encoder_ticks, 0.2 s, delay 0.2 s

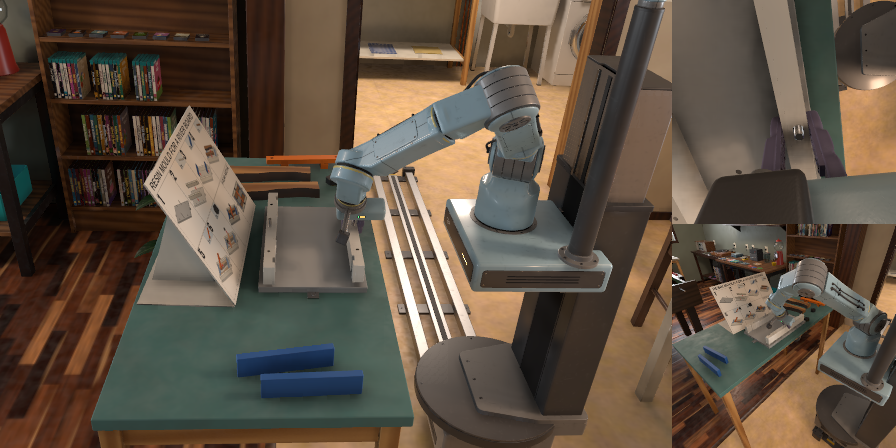R joints -67 53 -60 115 18 52 69, 469 129 856, 0 -39 -92, -100 0 0, 23. Torso joints 478. Base. Camera 598 1338 1555, -7 -87 -49, -100 6 5
1281,2647,1369,3360,2249,2640,2834,23,478,0,0,2048

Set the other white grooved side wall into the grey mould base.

1283,2652,1375,3362,2256,2633,2834,11,478,0,0,2048
